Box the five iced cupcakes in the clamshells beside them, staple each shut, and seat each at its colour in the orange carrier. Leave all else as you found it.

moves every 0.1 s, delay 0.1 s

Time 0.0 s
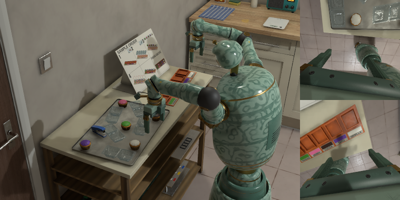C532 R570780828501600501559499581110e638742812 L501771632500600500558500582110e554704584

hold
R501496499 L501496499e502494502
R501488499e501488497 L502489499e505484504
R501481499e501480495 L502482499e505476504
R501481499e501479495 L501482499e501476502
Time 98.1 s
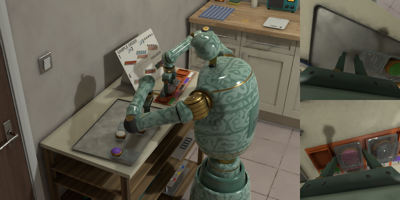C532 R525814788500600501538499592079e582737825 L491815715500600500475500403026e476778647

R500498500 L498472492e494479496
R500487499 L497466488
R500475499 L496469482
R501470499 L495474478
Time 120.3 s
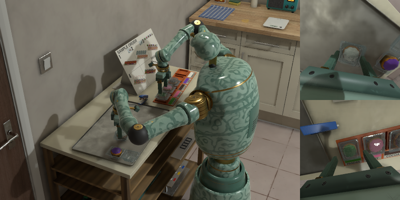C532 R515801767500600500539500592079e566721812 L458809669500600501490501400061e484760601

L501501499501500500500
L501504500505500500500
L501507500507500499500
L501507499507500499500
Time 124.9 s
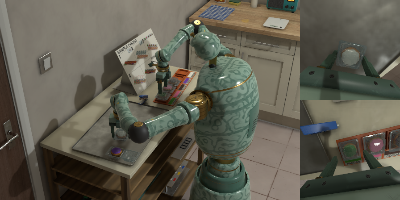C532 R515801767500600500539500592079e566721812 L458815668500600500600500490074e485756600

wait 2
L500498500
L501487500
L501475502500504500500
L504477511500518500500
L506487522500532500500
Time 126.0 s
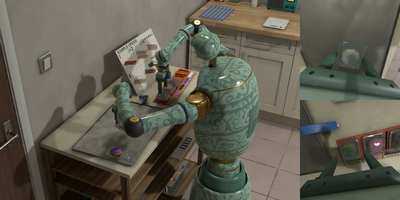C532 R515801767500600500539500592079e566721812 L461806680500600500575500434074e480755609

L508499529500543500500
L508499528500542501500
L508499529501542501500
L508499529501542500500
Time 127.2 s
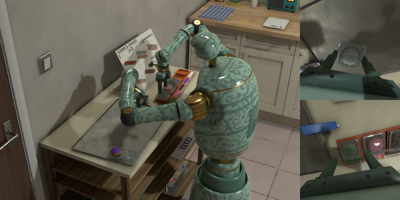C532 R515801767500600500539500592079e566721812 L470806718501600500414501449074e473767645

L507499528500543501500
L508500528501542501500
L508502528501542501500
L507506526501539501500e511512528
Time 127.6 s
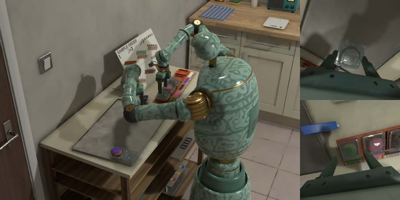C532 R515801767500600500539500592079e566721812 L473806730501600500400501508074e475771659

L505515519501527500500
L503522509500513500500
L501517502
L500505500501501501500
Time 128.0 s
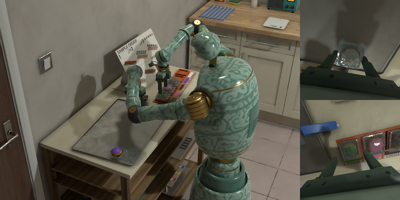C532 R515801767500600500539500592079e566721812 L475813736501600499409501541074e480778667

hold
hold
L504501508
L507502515
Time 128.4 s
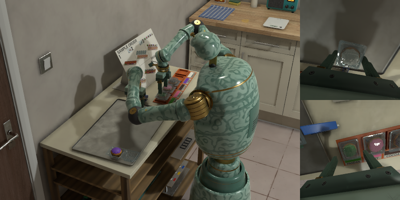C532 R515801767500600500539500592079e566721812 L475813737500600500409500541074e480779667

L507502515499499500500
L506502512
L505501509
L504501507501500500510
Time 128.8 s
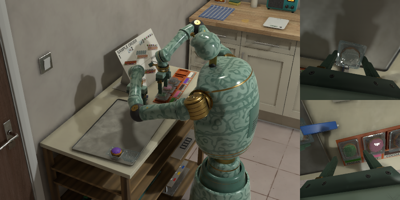C532 R515801767500600500539500592079e566721812 L478815743500600499409500540074e482779673

L502500504
hold
hold
hold
hold
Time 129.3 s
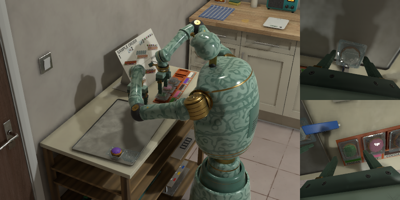C532 R515801767500600500539500592079e566721812 L478815744500600500409500540084e483780675

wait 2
R500499500500499501500 L501497500
R495497499500492501500 L501487500
R488494497499483502500 L501475497500499500500
R480495494499471503500 L501467486500491500500
R475497492499462504460 L502467473499480500500
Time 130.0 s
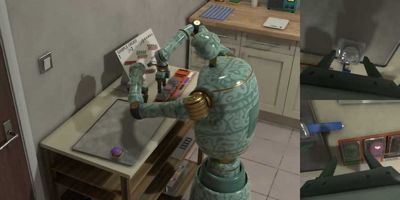C532 R512800766499600499527501596079e565722812 L478810744500600500408500540084e482775674

R472499491499458504460 L504479460499470499500
R471499492498457505460 L505491451500463499500
R471499491498457505460 L505499446500460499500
R472499491498457505466 L505500445499459499500e492488445
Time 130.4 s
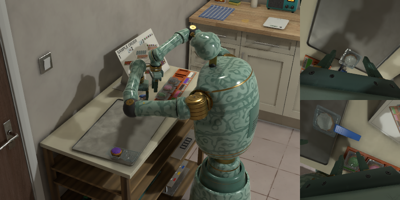C532 R501800763495600495470503595034e559731811 L479801729499600500400499502084e474764659

R473499491498457505500 L505500445499459499500
R474499492499459505500 L505500446499459499500
R479499494499467505500 L505500446499459499500
R485500495499477503500 L505500446499459499500
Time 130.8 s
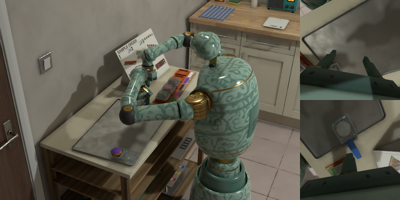C532 R489799760494599488420502560000e552740807 L481801707499600500416500445084e472759636

R493500498500487502500 L505500446499459499500
R498499499 L505500446500459499460
L505500446500459499460
L505500446499459499460
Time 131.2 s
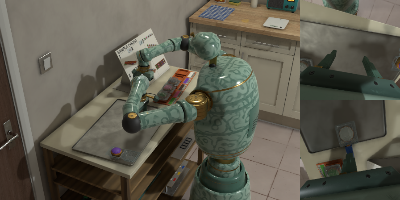C532 R485800759494599486408500540000e549743806 L483801684500600501461500408066e478754612

L505500446499459499500
L505500446499459500500
L505500446499459500500
L504500447499459499500
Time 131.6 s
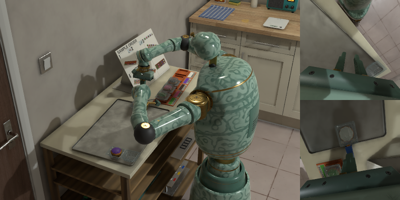C532 R485799759493599486409500541000e549743806 L485800662500600501519501402026e493751589

L504500447500459499500
L504500447499459500500
L504500447499460500500
L504501451499463500500
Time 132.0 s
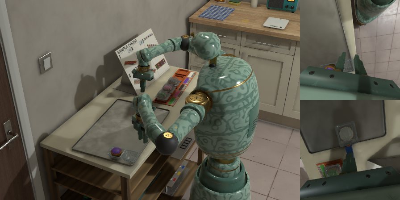C532 R485799759493599486409500541000e549743806 L487800639500600501571500430026e516751573

L503505462499472500500e541502487
L502508476499482500500
L501507489
L501503497500497500500
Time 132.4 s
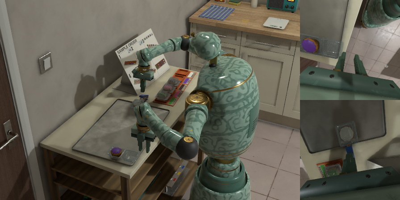C532 R485799759493599486409499541000e549743806 L489802623500600500594500465026e534751567

hold
hold
R500509499 L499512500500501500500
R499519498499500500500 L499525499500502500500
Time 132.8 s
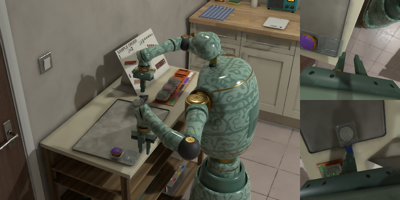C532 R485799759493599486409500541000e549743806 L489803622500600500595500467026e535751567

R498521495 L499529499500502500500
R497517493 L499525500500502500500
R498514493 L497515501
R499514494 L495505502
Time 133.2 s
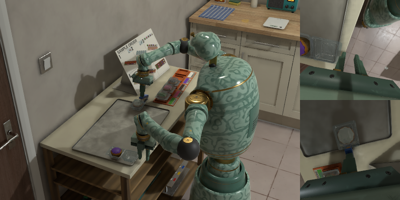C532 R484807757493599486409500541000e548748805 L488814622500600500594500465026e534752567

R499515496 L494499502
R499517496 L494497502
R500510498 L493485502
R501501500 L492473503e493501503
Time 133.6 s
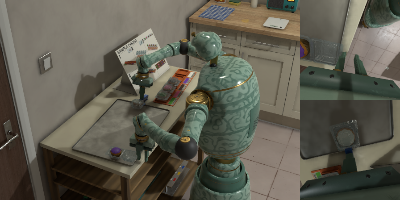C532 R484809756493599486409499541000e547749804 L486815623500600500593500464026e532752567

R503493503499500499500 L488468504e489501504
R503485504500500499500e504487503 L483469506
R498484495503500499500 L480473508
R492487483505500498500 L477477509
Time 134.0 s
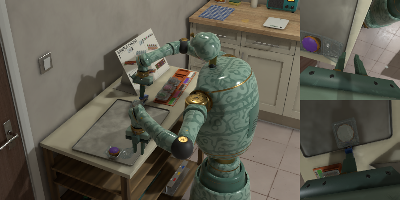C532 R484806757494599487409500541000e547746805 L481803624500600500594500465026e527752569

R488492475507500497500 L473484510
R487492474507500497540 L469488512
R489493477506500498540 L468493513
R492494481505500498540 L469499512500500500514
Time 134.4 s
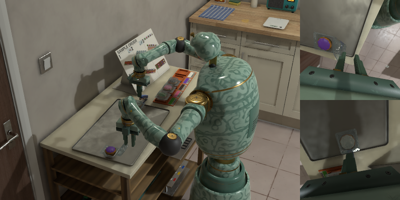C532 R480801748498600495409500541002e539740793 L470796629501600500594499465026e515751573

R495496489503500499540 L473506511
R498498496501500500540 L478512509500500501518
R501500500500500500516 L484519507
L488523505500500501518
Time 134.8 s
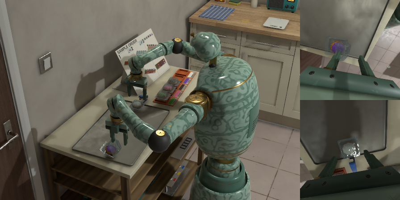C532 R477800743500600500409500541082e536738786 L458798633501600500593499465058e505751579

L490526503
L492525503
L496515502
hold
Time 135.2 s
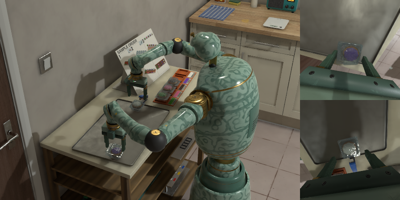C532 R478800743500600500409500541088e536739786 L453808635501600500594499465076e502753582

hold
hold
hold
hold
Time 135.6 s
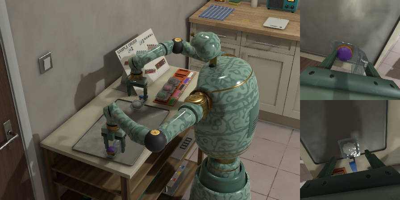C532 R478800743500600500409500541088e536739786 L453810635500600500593500464076e502753582

R499512497 L506494498
R498524495 L512489496
R499529496 L515488495
R499526498 L516489494
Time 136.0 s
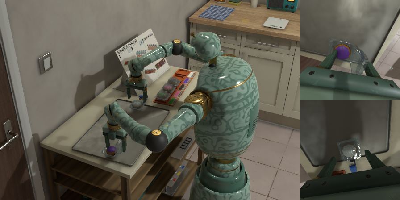C532 R477805742500600500409500541088e535742785 L455807635500600500593500464076e503753580

R500519499 L518491493
R500511500500500501483 L521493492
R501505500 L523495491
L523497491
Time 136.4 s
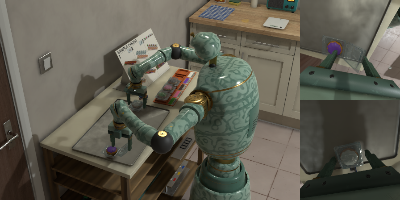C532 R477813741500600500409500541088e534747785 L463804632500600500593500465076e510752576

L523498491
L523498491e519501490
L523498491
R500498499 L523500491500500500460
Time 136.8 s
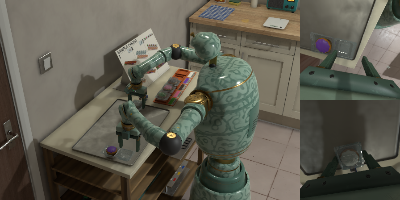C532 R477814742500600500409500541073e534747785 L472802628500600500593500465076e518751572

R498492494 L522502491500500500460
R496483490 L519502493500500499460
R497467491 L512501496500500499483
R501456498500501500500
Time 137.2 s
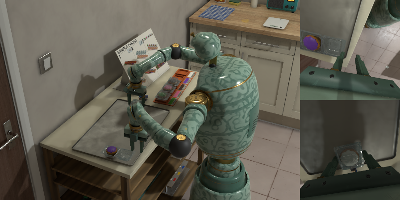C532 R476811739500600500409500541073e533746783 L481803625500600500594500465034e527750569

R513463517500508500500
R525479537500515500500
R533492549500519499500e532483545
R536498552499521499500e537487546 L501499500
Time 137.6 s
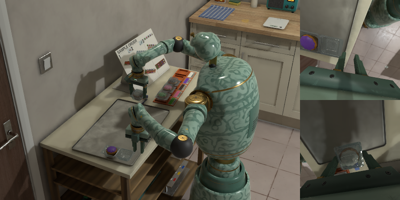C532 R480797746499600500414499550073e538736789 L482803624500600500593500465026e528750568

R537500552500521499500
R537500553500521499500
R537500553500521499500
R537501553500521499500
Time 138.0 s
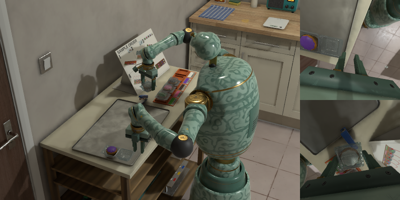C532 R495796767499600500432499574074e555731808 L482803624500600500593500465026e528750568

R537501553500521499500
R536500553500521499500
R536501553500522499500
R536501552500522500500
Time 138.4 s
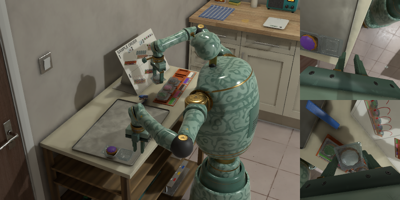C532 R510796790500600500457500590074e575732821 L482803624500600500593500465026e528750568

R537501553500521500500
R537500553500521499500
R536500553500521499500
R536501552500521499500
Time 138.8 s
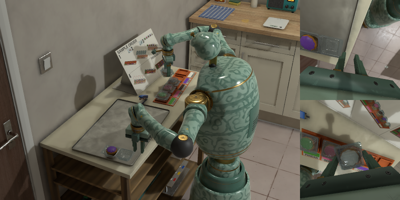C532 R525796812499600500487500599074e596735827 L482803624500600500593500465026e528750568

R536501553500521500500
R536501553500521500500
R536501552501521499500
R534502549501519499500
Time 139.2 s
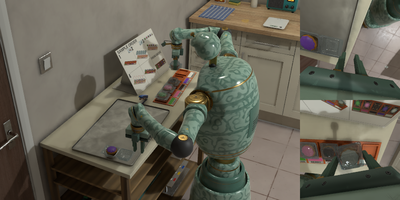C532 R539796834499600499517501598074e612740828 L482803624500600500594500465026e528750568

R525509535501514499500
R515515521500509500500
R506512509
hold
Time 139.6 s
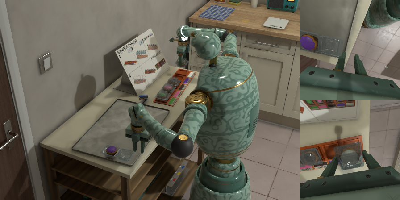C532 R550799849499600499538501593074e619744828 L482803624500600500594500465026e528750568

hold
hold
R503511501501500499500 L500513500
R505522502 L499526500
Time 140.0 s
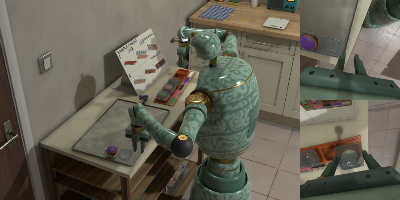C532 R550801850499600500539500592073e619745828 L482803624500600500594500465026e528750568

R504527501e501503501 L499530500
R502526500 L499527500
R501519500 L497516501
R501512500500501500505 L495505502
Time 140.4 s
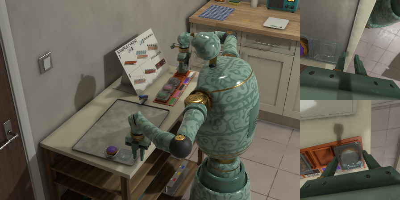C532 R552812850501600500538500592073e619746828 L482816624501600500593499464026e527751569

R500505500 L494499503
L494496502
L494484502
R501497500 L493472502
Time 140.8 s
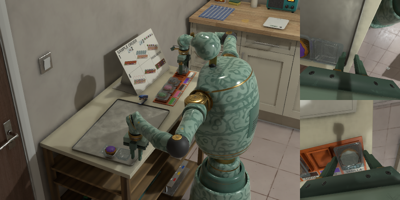C532 R552814850501600500539500592079e619747828 L479815625500600500593499464026e524751569

R501486500 L489467504
R500474500 L484469506
R500470499 L480474508
R500473499 L477479509
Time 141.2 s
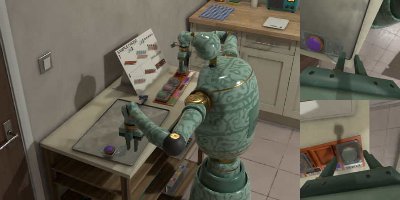C532 R552807850500600500539500592079e620746828 L473802628500600500593500464026e520750571

R500483500 L473483511
L472487511
L481493507
L494497502500500501500
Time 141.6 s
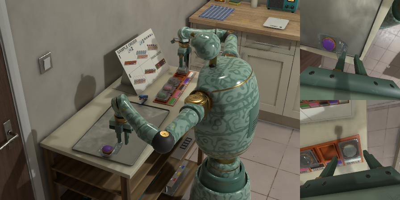C532 R551801850500600500539500592079e620745828 L462795632501600500593499465026e509751576

R501499499 L500499500
hold
hold
L496501501
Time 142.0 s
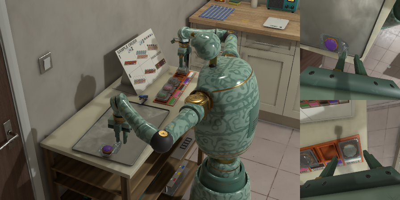C532 R552801850501600500539500592079e620745828 L462795632500600500594500465026e508751577

L491500503
L488500505
L487500505
L487500505
